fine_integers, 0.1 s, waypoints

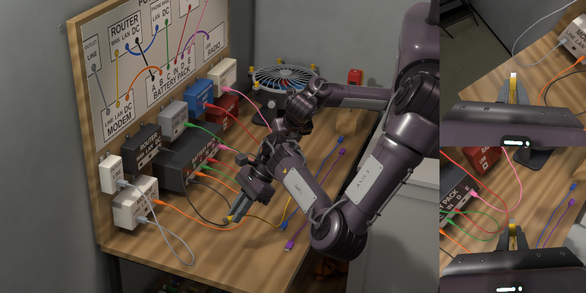R 428 -285 150, 29 -49 -82, -86 -51 0, 14. L 480 94 135, 44 37 -82, 64 -76 0, 14. Base. Camera 150 1329 1085, 25 -83 -50, -96 -28 -1
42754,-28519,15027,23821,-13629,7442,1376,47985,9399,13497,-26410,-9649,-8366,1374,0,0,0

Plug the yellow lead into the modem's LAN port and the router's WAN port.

45410,-25020,16631,25114,-11856,7883,0,50144,9396,14429,-27394,-7855,-8707,0,-4,-5,-5
